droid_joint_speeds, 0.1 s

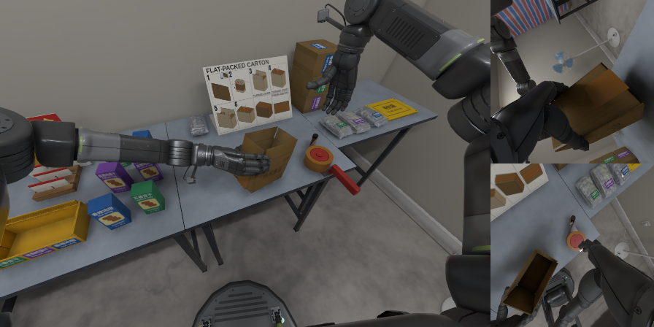R joints 108 39 -89 62 101 -106 86, 544 -263 1100, -33 58 -75, 37 -65 -67, 96, tips 15 -36 106, 21 130 107, 4 130 108, -12 130 104, -31 125 84. L joints 100 26 -127 94 -140 -33 145, 481 -78 958, 57 -77 -27, 80 60 0, 96, tips 14 13 122, 21 -106 123, 3 -101 126, -13 -101 122, -27 -100 104. Torso joints 285. Base. Head -6 46. Camera 96 -10 1373, 66 -7 -75, -11 -99 0

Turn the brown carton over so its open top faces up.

[0.00, 0.00, 0.00, -0.01, 0.00, 0.00, 0.00, 0.00, 0.000, 0.000, 0.000, 0.000, 0.000, 0.000, 0.000, 0.000, 0.000, 0.000, 0.000, 0.000, 0.000, 0.000, 0.000, -0.10, -0.02, -0.08, -0.04, 0.00, -0.01, -0.04, 0.10, 0.000, 0.000, 0.000, 0.000, 0.000, 0.000, 0.000, 0.000, 0.000, 0.000, 0.000, 0.000, -0.010, -0.013, -0.016, 0.000, 0.000, 0.000, 0.00, 0.00, 0.00]
